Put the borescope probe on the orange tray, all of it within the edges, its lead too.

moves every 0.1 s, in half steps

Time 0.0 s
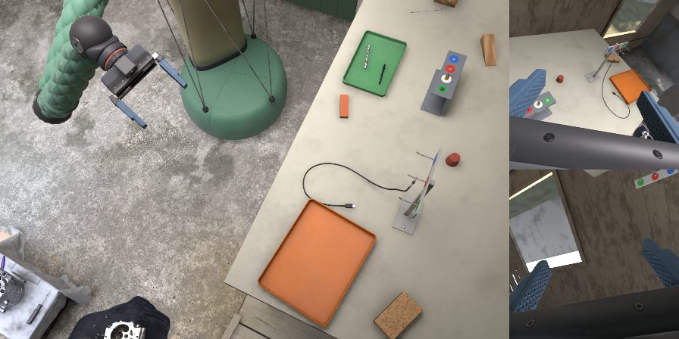C568 R436705368571527435569492572110e321787423 L587700451516538409406478474110e622722611

R498498502 L497498504
R504500501497498504500
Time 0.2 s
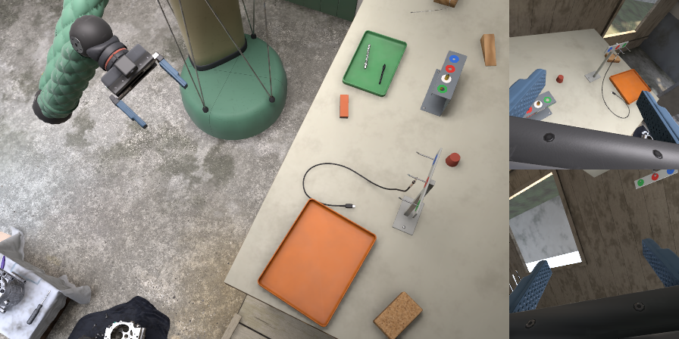C568 R436705368571527435569492572110e321787422 L587700451516538409406477474110e622722611

R512502498495496507494
R529504495490494514500
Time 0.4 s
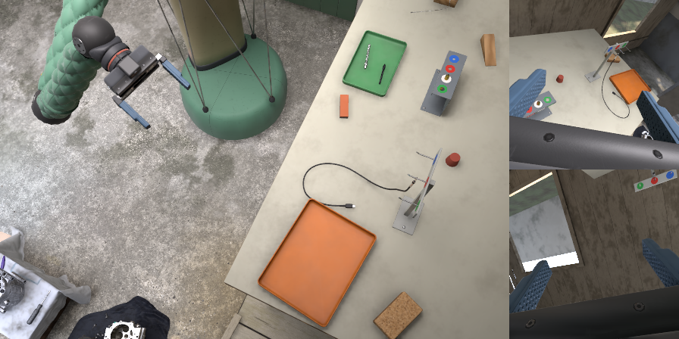C568 R439705367571528435568497573110e321786422 L587700451516538409406477474110e622722611

R546506491482490521490
R554508491480486525500
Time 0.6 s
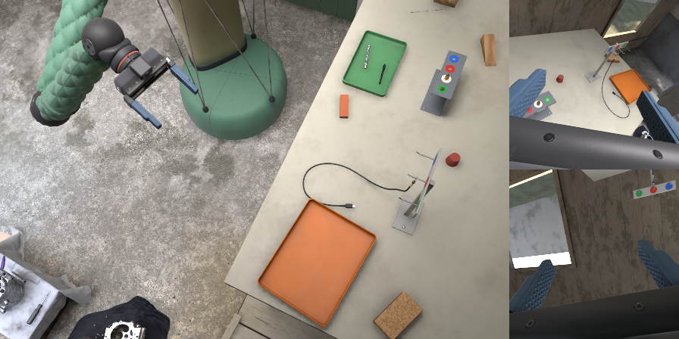C568 R445706366571530436565508576100e322783418 L587700451516538409406477474110e622722611

R559510489479484527496
R560510490477484529500
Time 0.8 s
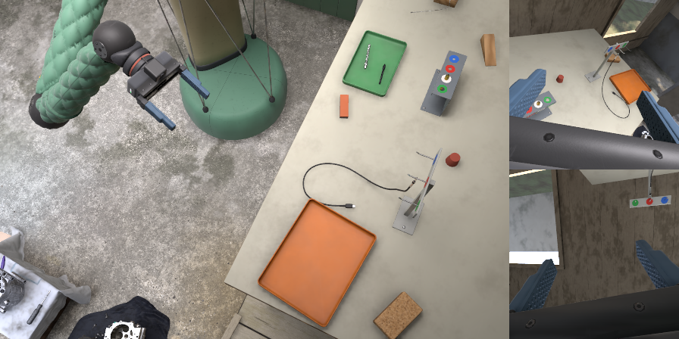C568 R451708365571532438559521578096e324780415 L587700451516538409406477474110e622722611

R560508490477484529496 L497496504
R558506491477484529500
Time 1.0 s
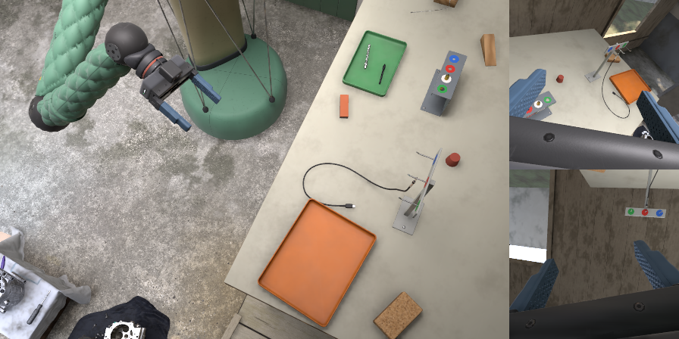C568 R458709364571535439551534579092e327776410 L587700451516538409406477474110e622722611

R560508492477482529495
R560508492477482527500
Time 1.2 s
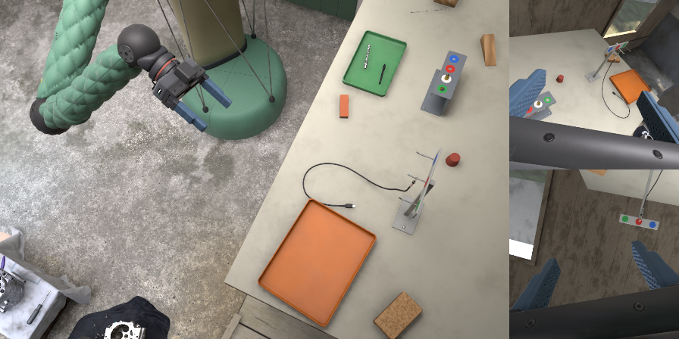C568 R463710363571536440544543579087e331773406 L587700451516538409406477474110e622722611

R559508489479482527496
R556506491477482527500
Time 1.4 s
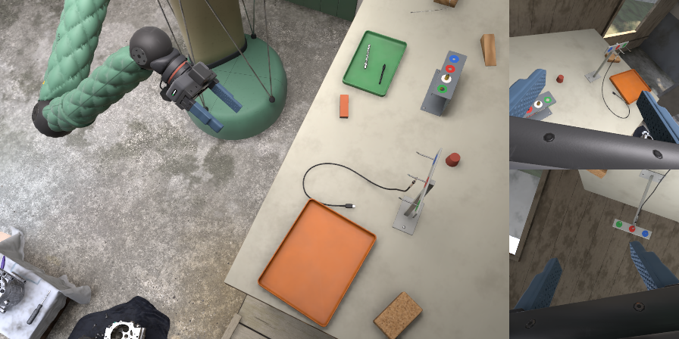C568 R472711361571540442532555577083e335770403 L587700451516538409406477474110e622722611

R558506491477480527496
R558506491477480527500
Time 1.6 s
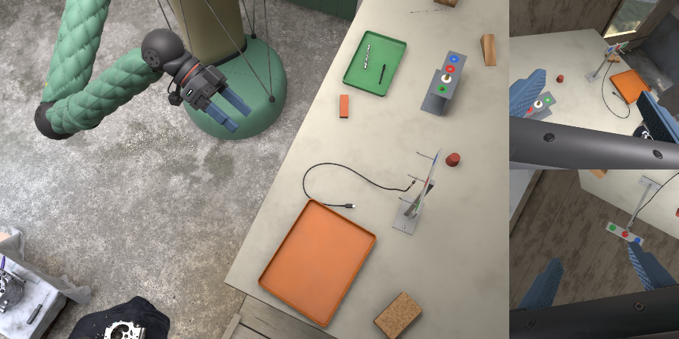C568 R476712361572541443523563574079e339767399 L587700451516538409406477474110e622722611

R556506491477480527496
R556506491477480527500
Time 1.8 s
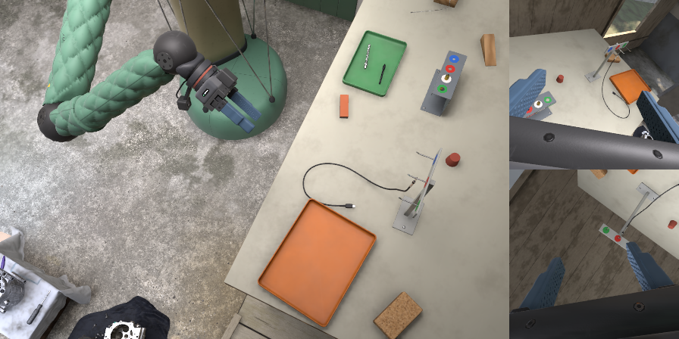C568 R485713359571544445508572569075e343764396 L587700451516538409406477474110e622722611

R556506491478480525496
R554506491478480525500
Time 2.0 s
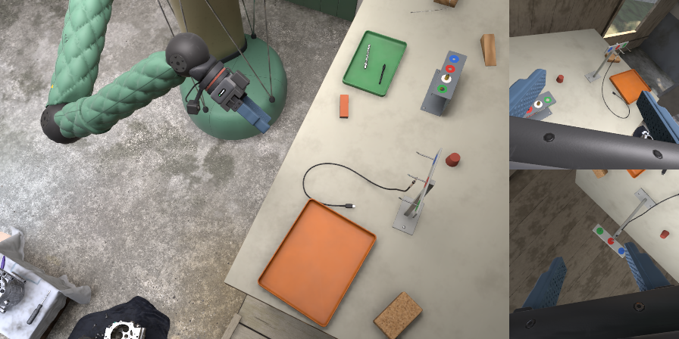C568 R491714358571546447496578562071e347761393 L587700451516538409406477474110e622722611

R554506491478478525496
R552506490478478525500
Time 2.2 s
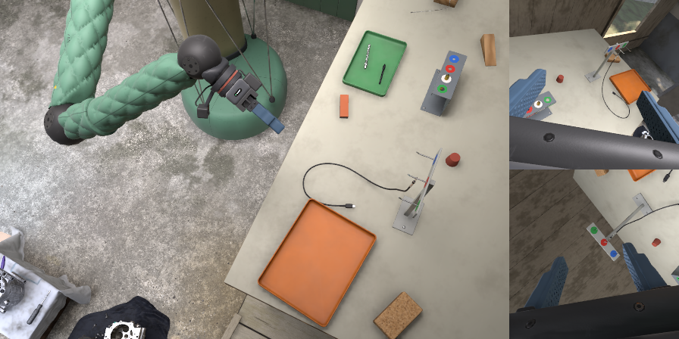C568 R497715357571548448484582555067e352758390 L587700451516538409406477474110e622722611

R554506491478478525497
R554506493478478523500
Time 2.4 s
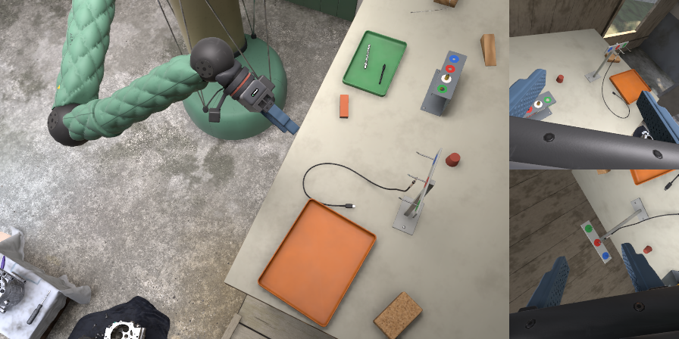C568 R503716356571550450472584546064e356755388 L587700451516538409406477474110e622722611

R550506492478478523497
R550506492478476523500
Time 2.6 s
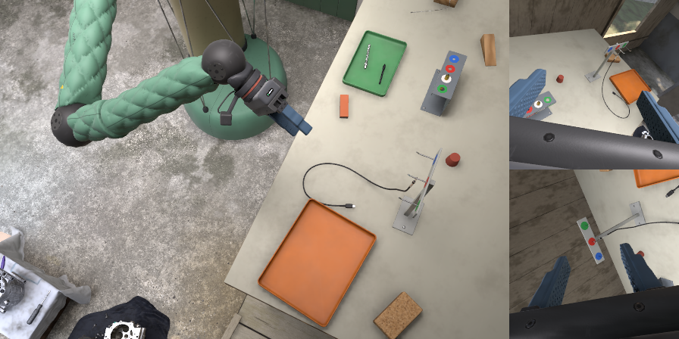C568 R508717355570552451464585539061e360752386 L587700451516538409406477474110e622722611

R550508492478476523497
R548508492478478523500
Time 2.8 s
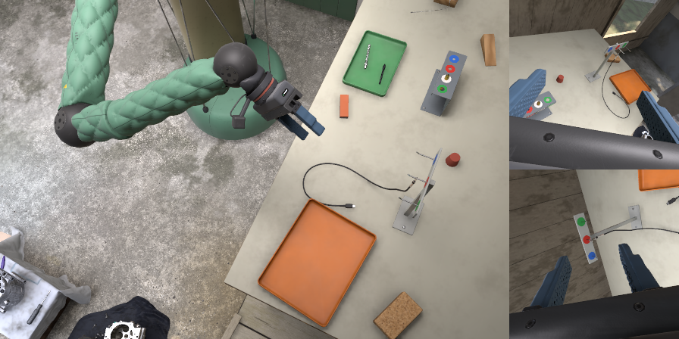C568 R513718354570554453454584528058e364749384 L587700451516538409406477474110e622722611

R548508492478476523497
R546508491478476523500
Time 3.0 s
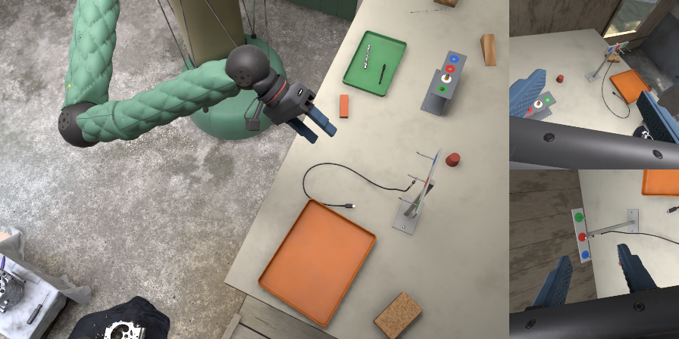C568 R519719353569556455445582516055e369745383 L587700451516538409406477474110e622722611

R546508491478476521497
R546508491478474521500
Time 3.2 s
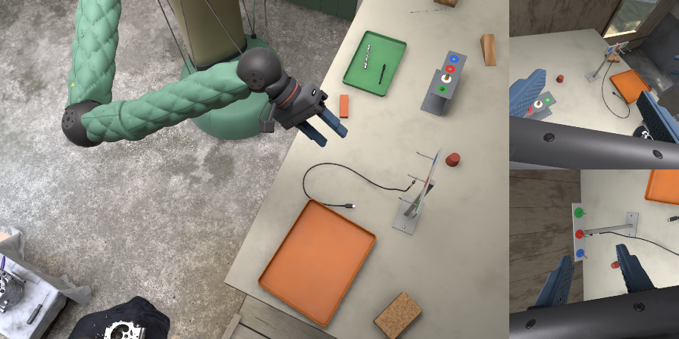C568 R526721352569558457436577501052e373742381 L587700451516538409406477474110e622722611

R544512491478474521496
R544512491478474521500
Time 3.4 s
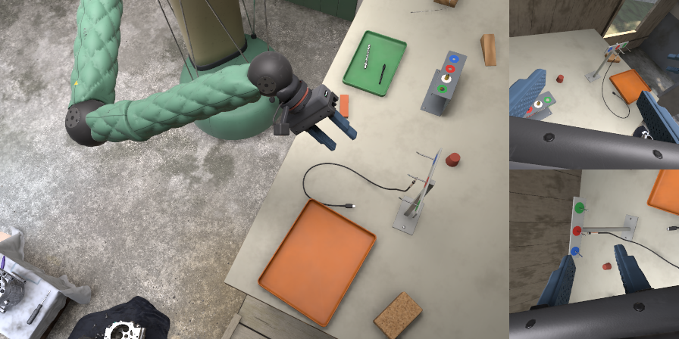C568 R531723351568560458431571489048e376739380 L587700451516538409406477474110e622722611

R542512493478476521497
R542510491478474521500
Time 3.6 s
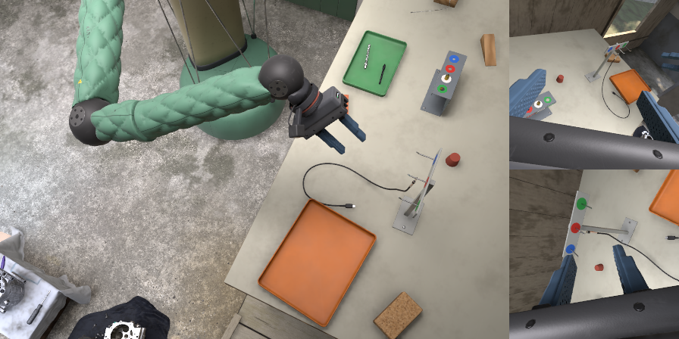C568 R536724350567562460427564477045e380737380 L587700451516538409406477474110e622722611

R542514493478474521497
R538514490479474519500
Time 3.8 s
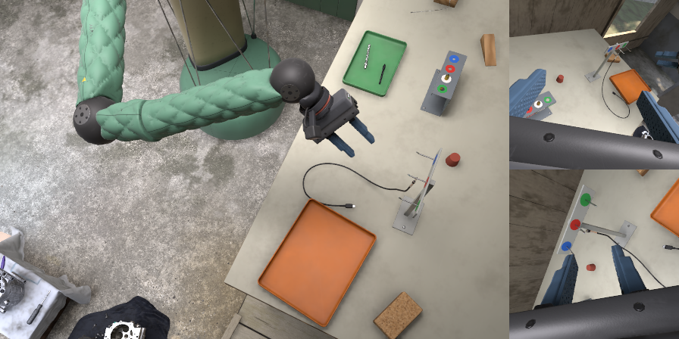C568 R541726349566564461425556465042e384734379 L587700451516538409406477474110e622722611

R538514490479472519500
R536514490481472519500
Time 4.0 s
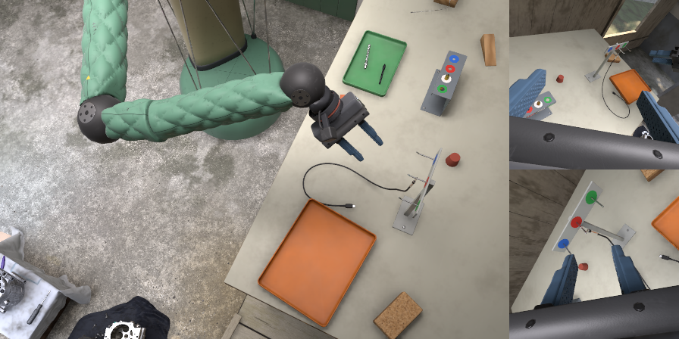C568 R544728348566565462426550455042e388731379 L587700451516538409406477474110e622722611

R536518492481472519500
R536518492479472519500e549490500
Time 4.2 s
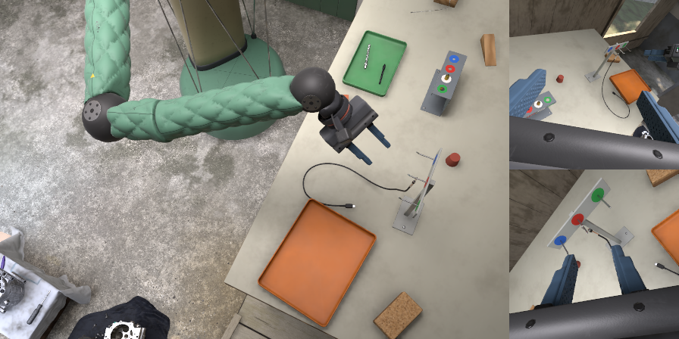C568 R550730347565568465428538442042e392729378 L587700451516538409406477474110e622722611

R532518491479472519497e546494502
R532520491479472519497
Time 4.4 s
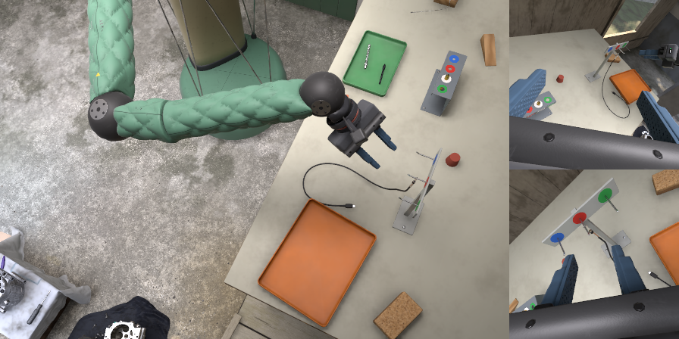C568 R553733346564569466433528431042e396728378 L587700451516538409406477474110e622722611

R530520491481472517500
R530522491481470517500
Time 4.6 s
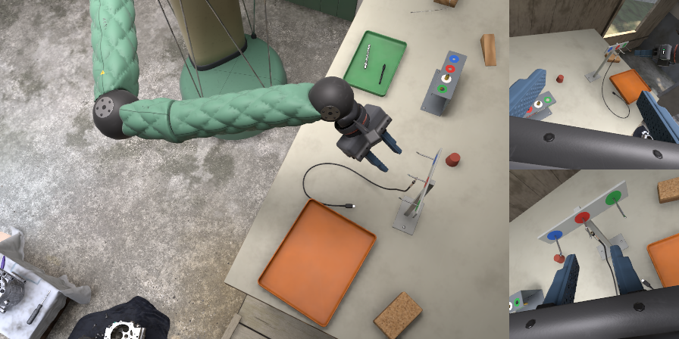C568 R556735345563571467437521425039e399726378 L587700451516538409406477474110e622722611

R528522490481470517500
R526524490481472517500
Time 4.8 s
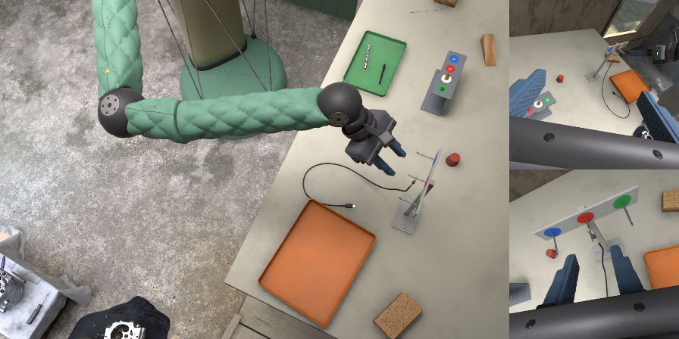C568 R560738344562573469445511417039e403725379 L587700451516538409406477474110e622722611

R522520491484474514500
R517518493489482508500
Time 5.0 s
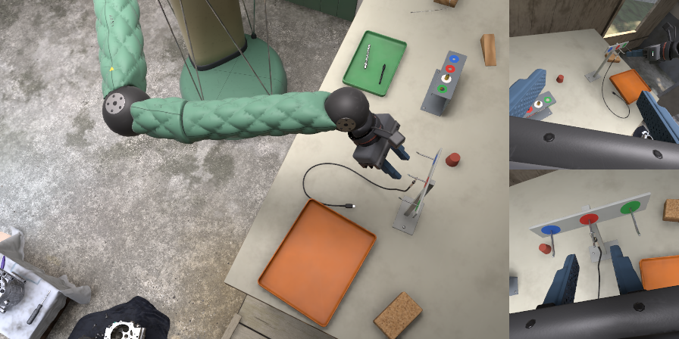C568 R563741342561574471455502411039e406724379 L587700451516538409406477474110e622722611

R515518492493492503500
R511514496
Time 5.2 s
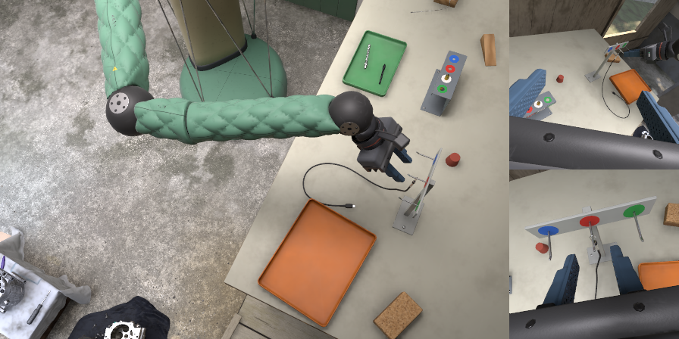C568 R565744341561574471457500410039e408724379 L587700451516538409406477474110e622722611

hold
R498498500500502500500
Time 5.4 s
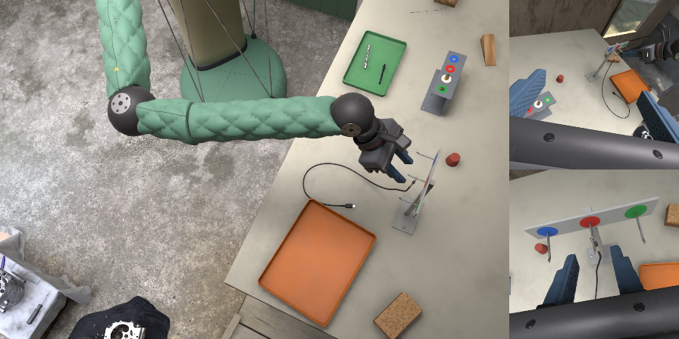C568 R565744341561574471457500410039e409724379 L587700451516538409406477474110e622722611

hold
R498496502
hold
R496496501
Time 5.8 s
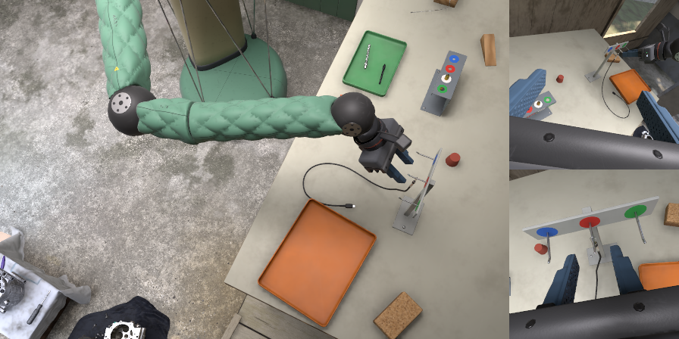C568 R565744341560574470456500410039e409724380 L587700451516538409406477474110e622722611

R493492503
hold
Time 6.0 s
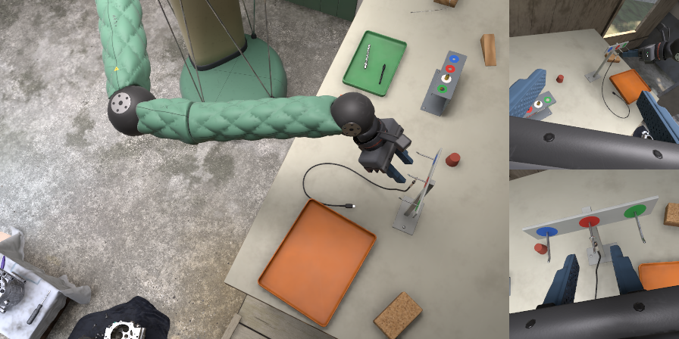C568 R565744341560574470456500410039e409724379 L587700451516538409406477474110e622722611

hold
hold
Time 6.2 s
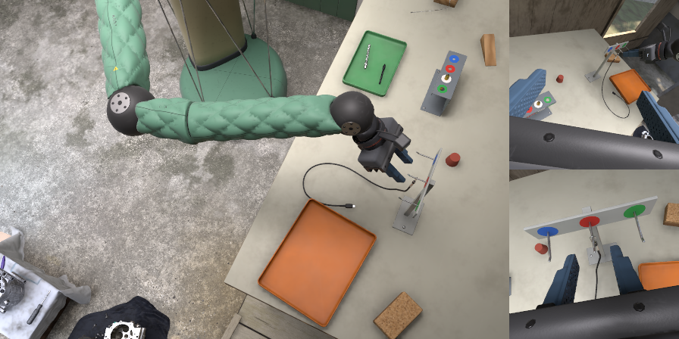C568 R565743342560574470456500410039e408724379 L587700451516538409406477474110e622722611

R502508498500500500497
R507522495500500500496
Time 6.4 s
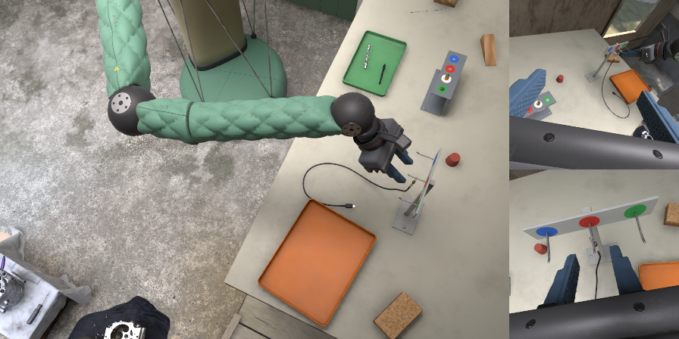C568 R566745341560574471456500410035e409724379 L587700451516538409406477474110e622722611

R511536494
R514542490500500500496
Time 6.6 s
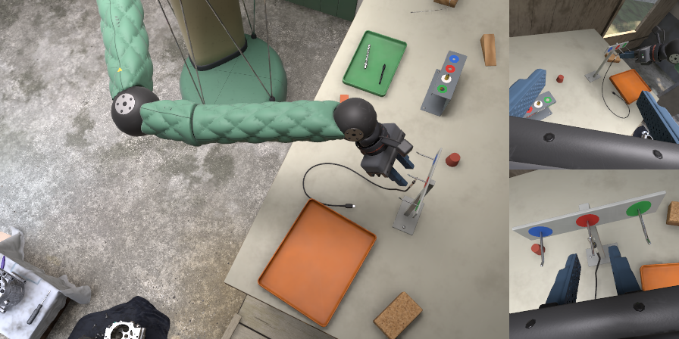C568 R567749340560574471456500410031e410726380 L587700451516538409406477474110e622722611

R516540490
R517532493500498500496
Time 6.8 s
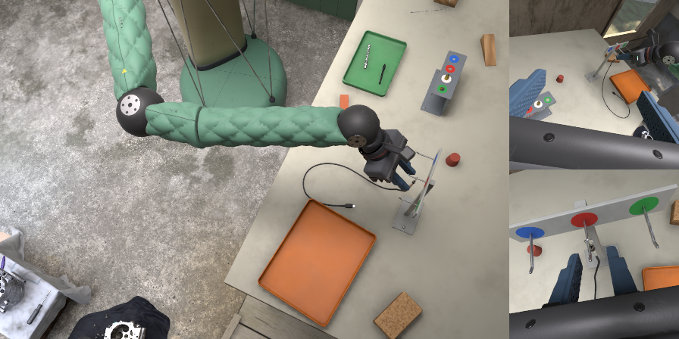C568 R569754339560574471456500410027e412728381 L587700451516538409406477474110e622722611

R515524492
R511518494500500500496
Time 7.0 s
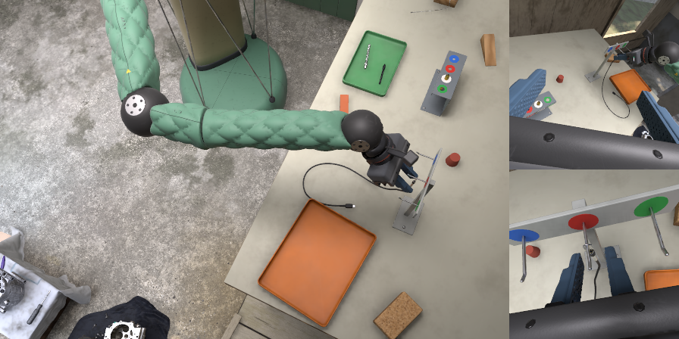C568 R571756338560575471457500410027e414729381 L587700451516538409406477474110e622722611

R505508497
R500500500500500498497
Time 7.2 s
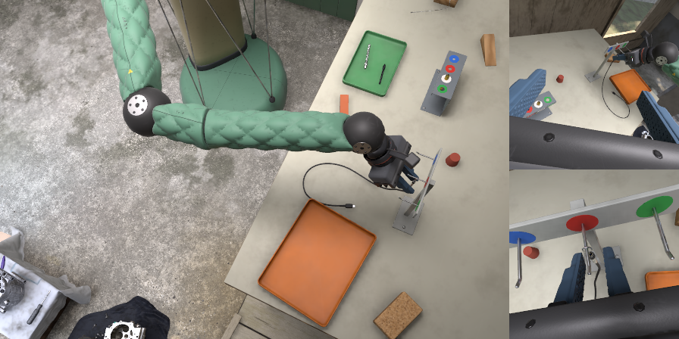C568 R572758338560575471457500410020e415730382 L587700451516538409406477474110e622722611

hold
R498496502500500500496
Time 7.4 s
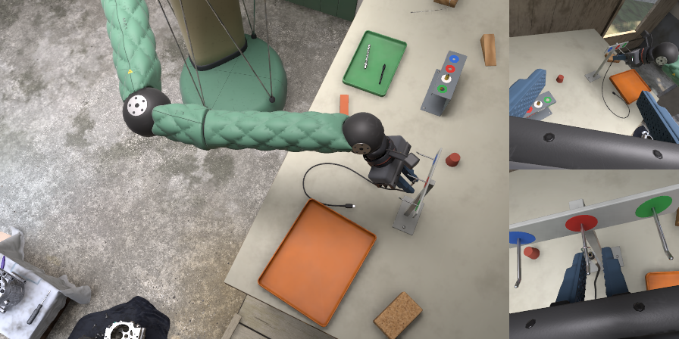C568 R572758338561574471457501410020e415730382 L587700451516538409406477474110e622722611

R498496502
R498496502500500500496
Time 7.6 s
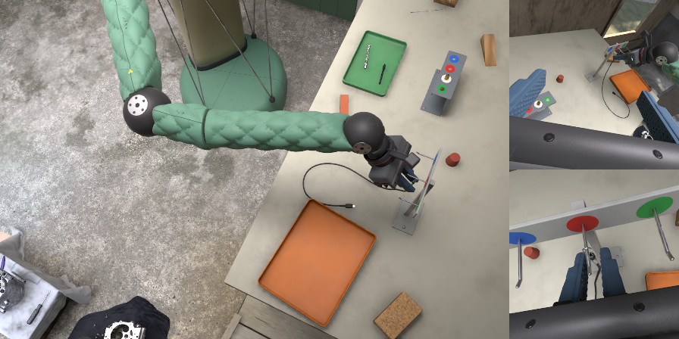C568 R572758338560575471457500410016e416730382 L587700451516538409406477474110e622722611

hold
R496496501500500500497
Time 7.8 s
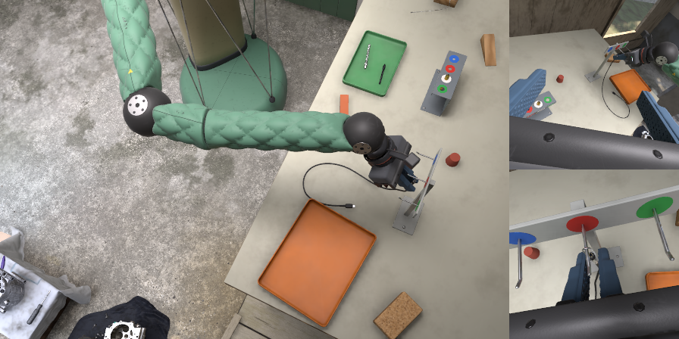C568 R572758338560575472457500410008e416730382 L587700451516538409406477474110e622722611

hold
R498496502500500500497
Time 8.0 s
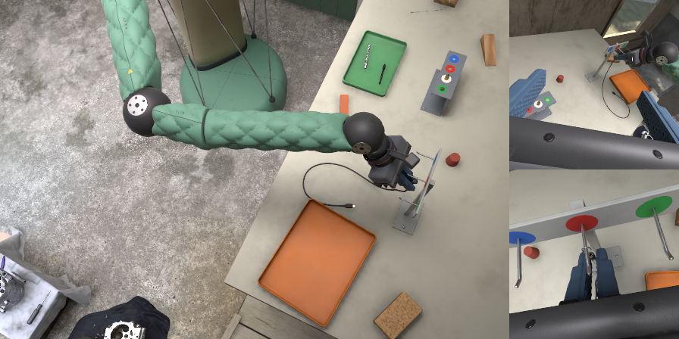C568 R572758338560575472457500410006e415730382 L587700451516538409406477474110e622722611

hold
hold
hold
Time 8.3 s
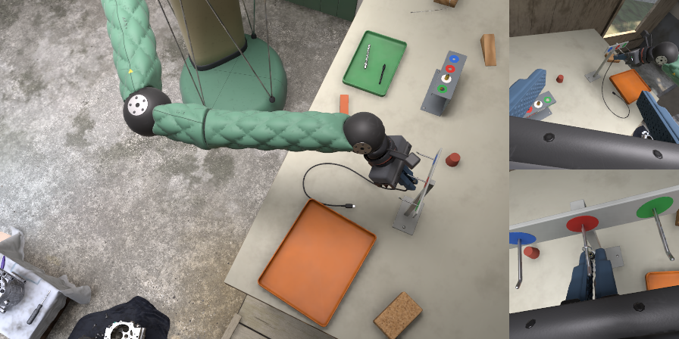C568 R572758338560575472457500410006e416730382 L587700451516538409406477474110e622722611

R489490504498502500500
R480484509498502498506
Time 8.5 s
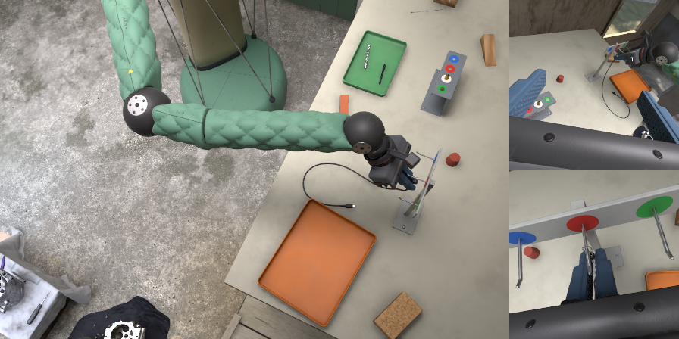C568 R572757338560575471456500410006e415730381 L587701451516538409406477474110e622722611

R473482514
R467484517500500500500
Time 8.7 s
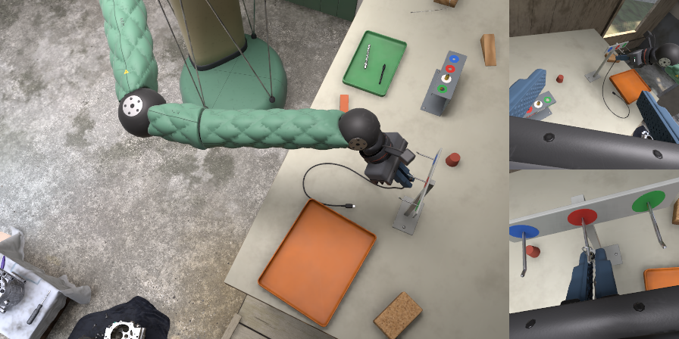C568 R569756339560574470456500410006e412730381 L587700451516538409406477474110e622722611

R465478517
R465470518
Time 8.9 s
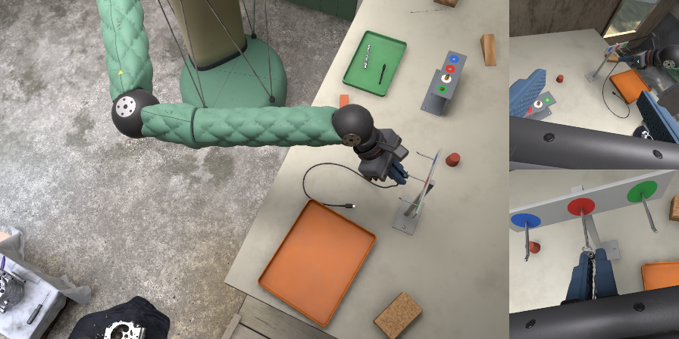C568 R566754341560574470456500410006e408729380 L587700451516538409406477474110e622722611

R460452520
R460434520
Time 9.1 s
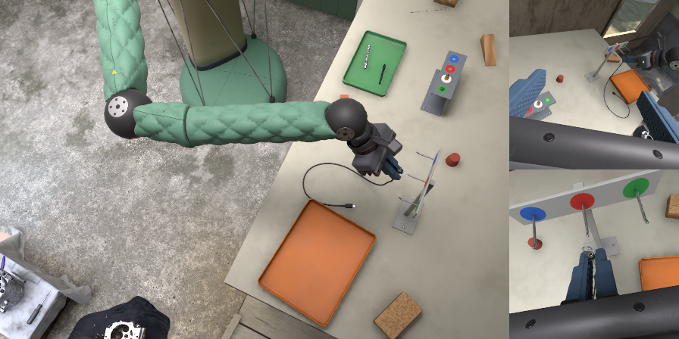C568 R562750343560574470456500410006e404727379 L587700451516538409406477474110e622722611

R461418516500504500500e485474495
R466408513500508500500
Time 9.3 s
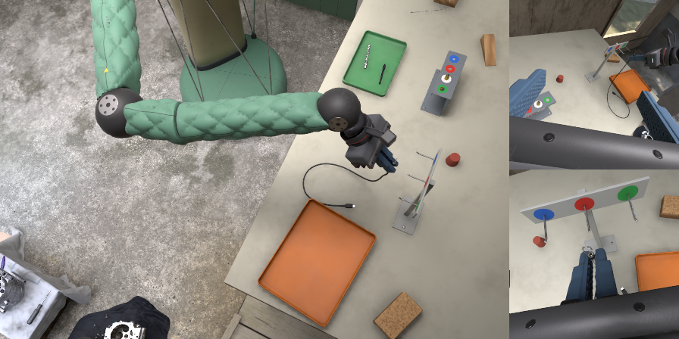C568 R558742344560574469455500411006e401724378 L587700451516538409406477474110e622721611

R471398505500512500500
R476394500500516500500
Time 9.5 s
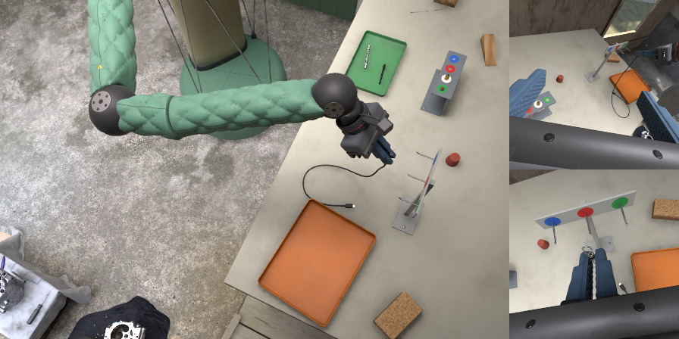C568 R555734345559574468452500412006e400719378 L587700451516538409406477474110e622721611

R478388498500520500500
R478388496500520500500
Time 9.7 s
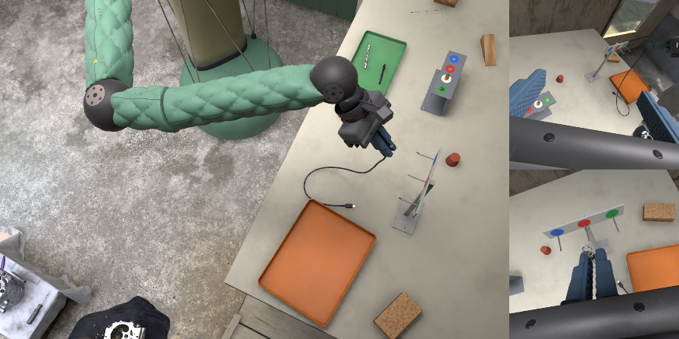C568 R553720345556574463445500417006e400712377 L587700451516538409406477474110e622721611

R476388496500518500500
R476386496500518500500
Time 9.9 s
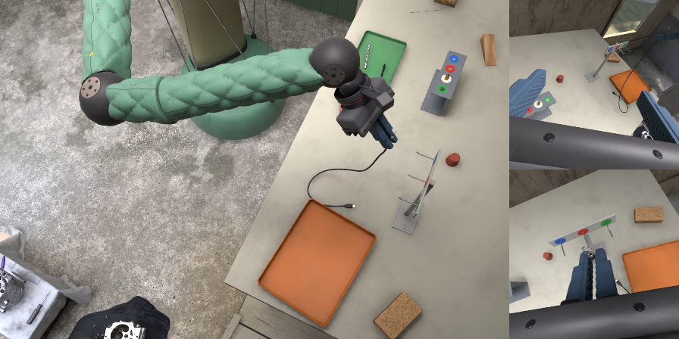C568 R551708344554574459440500420006e400705378 L587700451516538409406477474110e622721611

R476386496500520500500
R476386496500520500500e527442508
